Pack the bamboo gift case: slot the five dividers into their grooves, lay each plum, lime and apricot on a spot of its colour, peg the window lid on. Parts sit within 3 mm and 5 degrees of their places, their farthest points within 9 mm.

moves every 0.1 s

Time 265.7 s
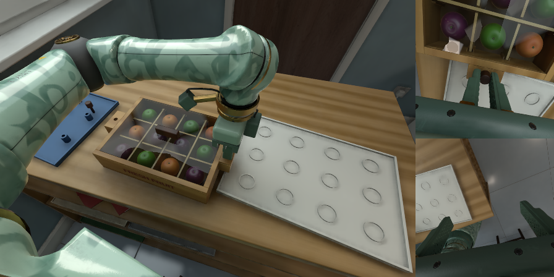C553 R633537282500600500590500456110e625510215 L513595310499600498535502594015e444552331 E526552

hold
hold
hold
L500499500500500500514
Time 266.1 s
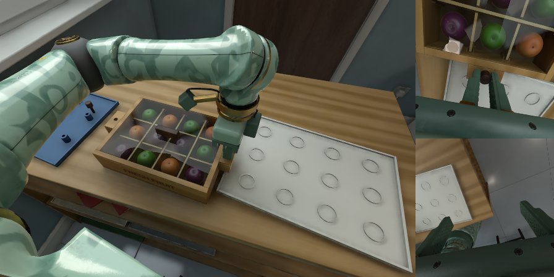C553 R633537282500600500590500456110e625510216 L513595310499600498535502594019e445552331 E526552

hold
hold
L500500499
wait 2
L500491499
L499480500
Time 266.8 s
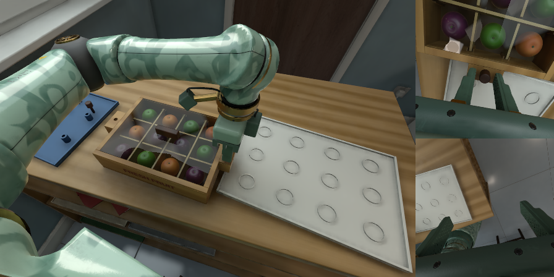C553 R633537282500600500590500456110e625510215 L513594310499600498535502594029e445551331 E526552

L496466502
L490458505
L475470511e474479500
L459487518e457496496
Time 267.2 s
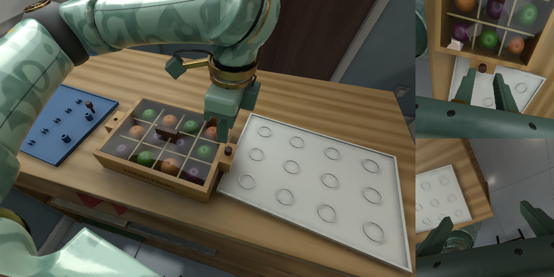C553 R633537282500600500590501456110e625510216 L508580313500600498535502594029e439540332 E526552

L451499522500500500500e448505491
L450503523e447506487
L449504523e448506483
L449504523e449506479
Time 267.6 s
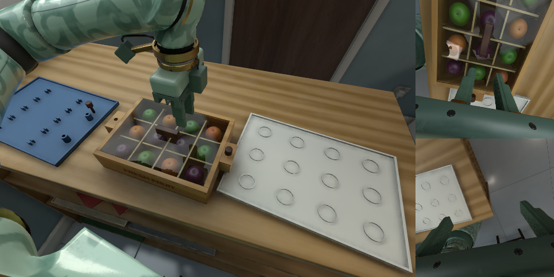C553 R633537282500600500590501456110e625510216 L487580323500600498535502594029e416542327 E526552

L449504523501500501500e453504476
L449504523
L449504523
L449504523
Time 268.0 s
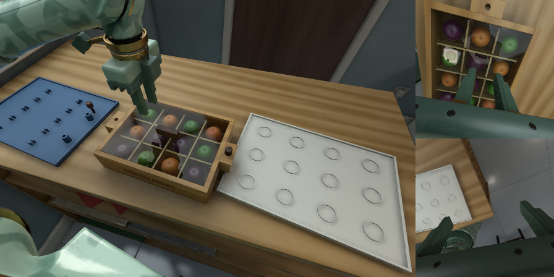C553 R633538283500600500590501456110e625510216 L465582334500600498535501594029e397543316 E526552

L450504523
L450503523
L450503522
L450503522
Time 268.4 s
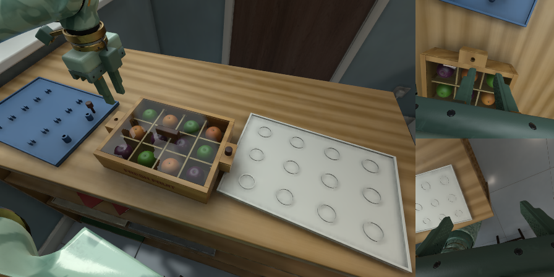C553 R633537283500600500590501456110e625510216 L444583344500600498535502594029e385541304 E526552

L450503523501500500500
L451505522
L456514520
L463523516
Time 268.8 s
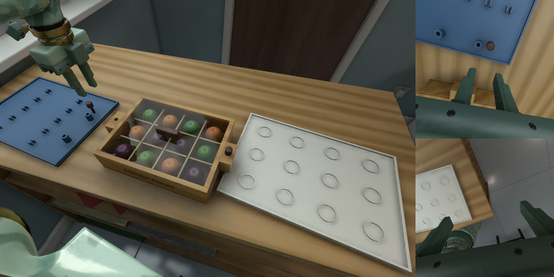C553 R633537283500600500590500456110e625510216 L423587354500600499535501594029e379538297 E526552

L478525510
L491520504
L499511501
hold
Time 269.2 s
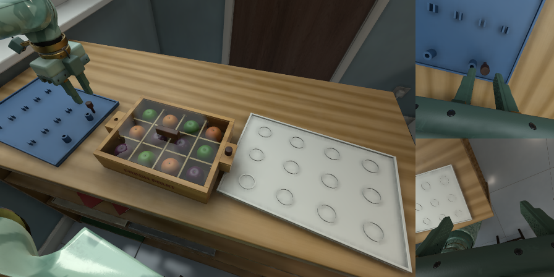C553 R633538282500600500590500456110e625510216 L416595357500600499535501594029e378538295 E526552

hold
L500500499
L500501499
L500506499
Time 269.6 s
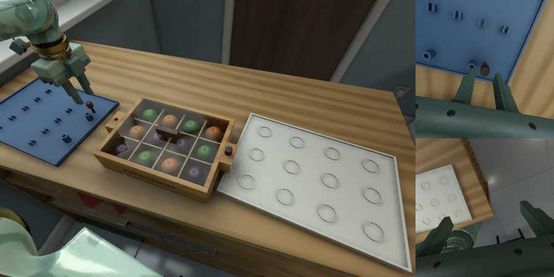C553 R633537283500600500590500456110e625510216 L417596357500600499535501594029e378538295 E526552

L501511499
L501514500
L500513500
L499508499
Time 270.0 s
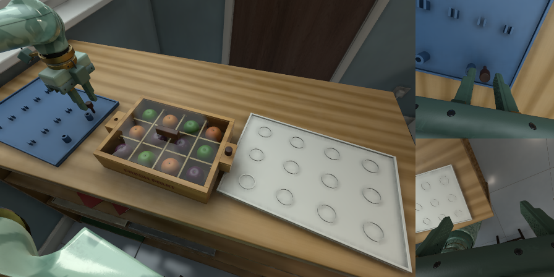C553 R633538283500600500590500456110e625510216 L417602356500600499535501594029e379539296 E526552

hold
hold
hold
L500499500500500500471
hold
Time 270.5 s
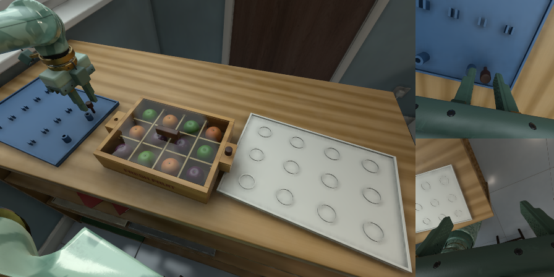C553 R633537283500600500590500456110e625510216 L417602356500600499535501594019e379539296 E526552

hold
hold
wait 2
L500492499
L500483499
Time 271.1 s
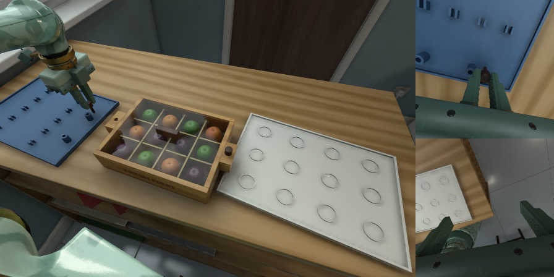C553 R633538283500600500590500456110e625510216 L417601356500600499535501594015e379538295 E526552

L500469499
L501458499
L504453497
L509455493
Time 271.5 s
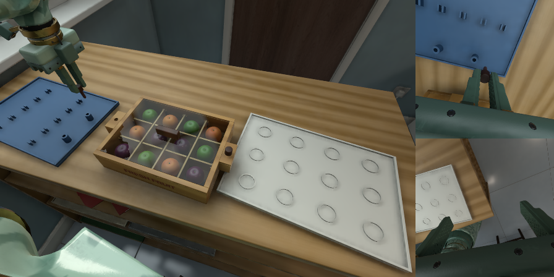C553 R633537283500600500590500456110e625510216 L418584356500600500535500594015e379537295 E526552

L522468484
L533483475
L539495471
L541504470
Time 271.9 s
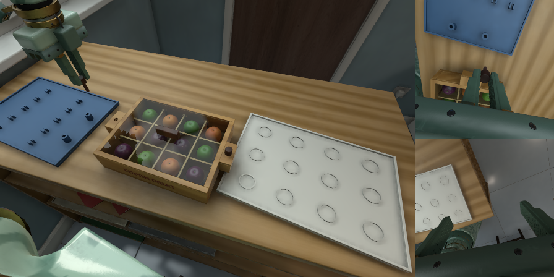C553 R633538283500600500590500456110e625510216 L430575347499600500535500594015e380537297 E526552

L537515473
L531523476
L519523485
L508518494
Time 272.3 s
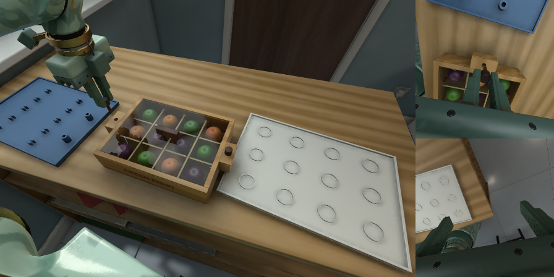C553 R633538283500600500590500456110e625510216 L442583337499600499535501594015e382539300 E526552

L503510498
hold
hold
hold
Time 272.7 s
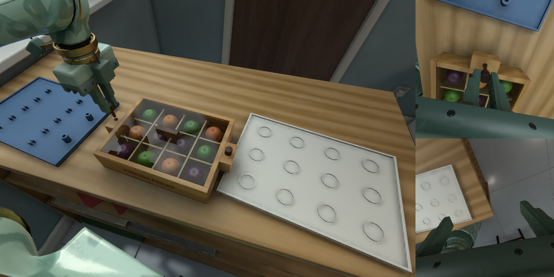C553 R633537283500600500590500456110e625510216 L443586337500600499535501594015e382540300 E526552

L499503499499500499500
L499506499
L499507499499500499500
L500507500
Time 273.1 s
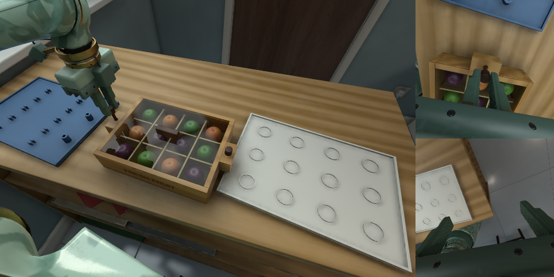C553 R633538283500600500590500456110e625510216 L443588337501600498535502594015e381540299 E526552

L500507500
L500507499
L500508499
L500511499
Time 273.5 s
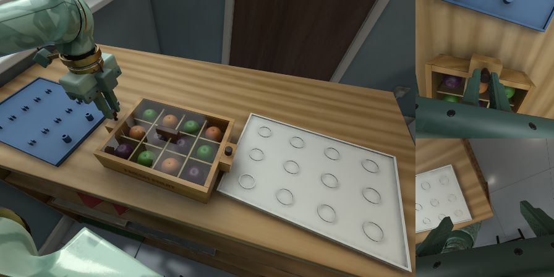C553 R633538283500600500590500456110e625510216 L443591337501600498535501594015e381540299 E526552

L500513500
L499513500
L499513499
L500512499
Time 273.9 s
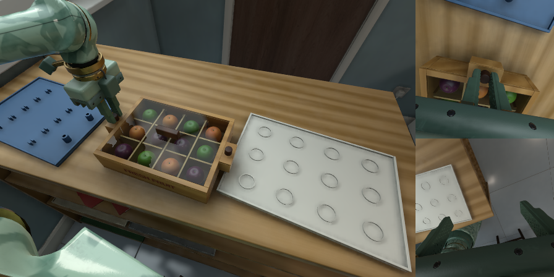C553 R633538283500600501590501456110e625510216 L443595337502600498535501594016e381541299 E526552

L500510499
hold
hold
L500503499
L500500499500500500500
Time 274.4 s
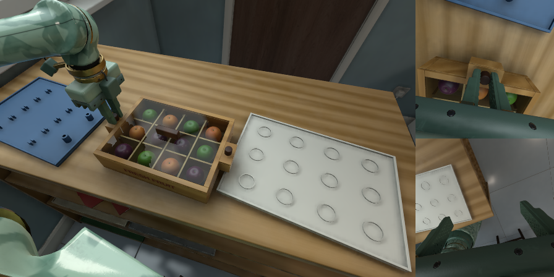C553 R633538283500600500590501456110e625510216 L443596337501600498535501594015e381541299 E526552

L500499499
hold
hold
L500499499500499500514
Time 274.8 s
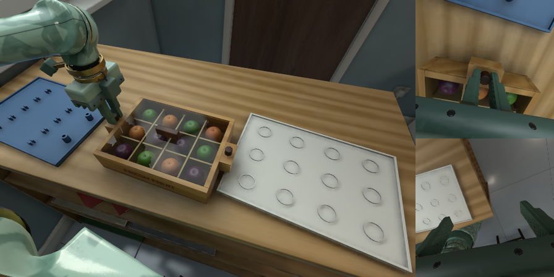C553 R633537282500600500590500456110e625510216 L443596337501600499535501594015e381541299 E526552

hold
hold
hold
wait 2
L500493500
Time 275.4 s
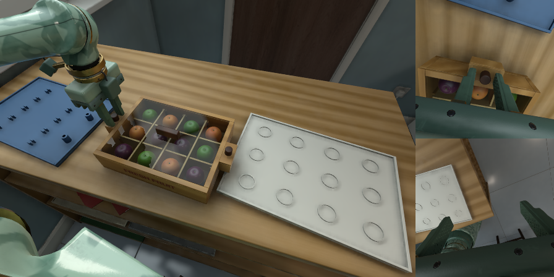C553 R633537283500600500590500456110e625510216 L443596337501600499535501594029e381541299 E526552

L500484499500500500540
L501472497
L503463493
L507461484
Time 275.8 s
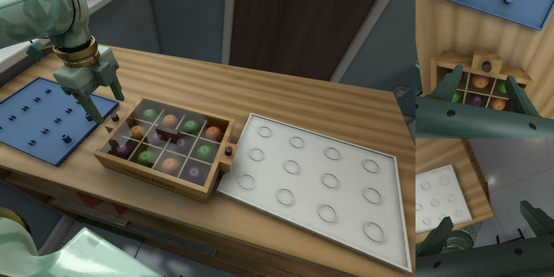C553 R633537283500600500590500456110e625510216 L444584335501600499534501594069e381539299 E526552

L511463475
L513466472
L513470473
L510478479
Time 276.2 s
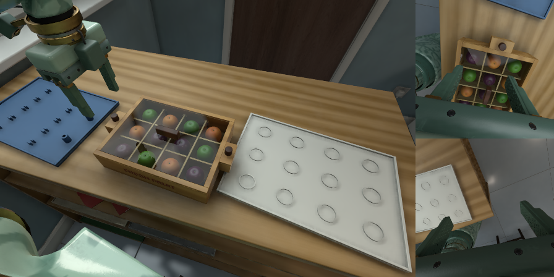C553 R633538283500600500590500456110e625510216 L449569325501600499534500594069e383538302 E526552

L507486486
L503493493
L501498497
hold
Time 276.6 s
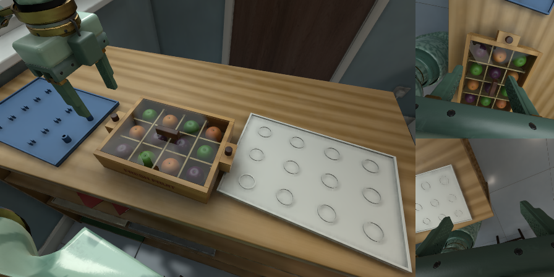C553 R633538283500600500590500456110e625510216 L451566321501600499534501594069e385537304 E526552

hold
hold
hold
hold
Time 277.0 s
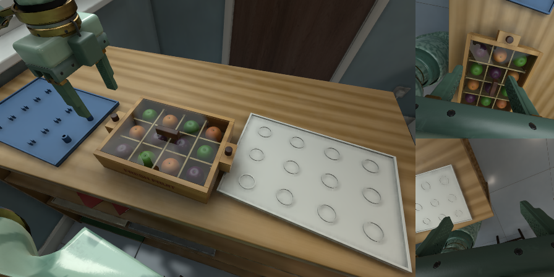C553 R633537283500600500590500456110e625510216 L451566321501600499534501594069e385537304 E526552

hold
hold
hold
hold
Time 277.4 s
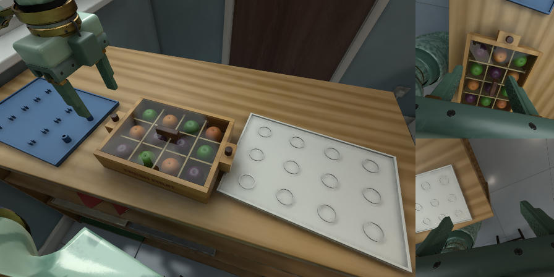C553 R633537283500600500590500456110e625510216 L451566321501600499534501594069e385537304 E526552

done
